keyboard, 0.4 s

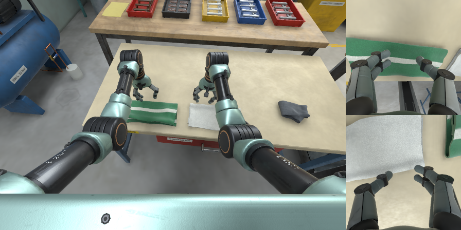R 161 630 483, -4 100 -2, -96 -3 27, 46, tips 0 -32 146, 12 31 146, -12 31 147. L -128 631 501, 14 99 -2, 99 -14 0, 54, tips 0 36 145, 12 -35 146, -12 -35 147. Base. Head 0 58. Camera 1509, 0 85 53, 100 0 0

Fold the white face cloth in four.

B -34 27 2.9
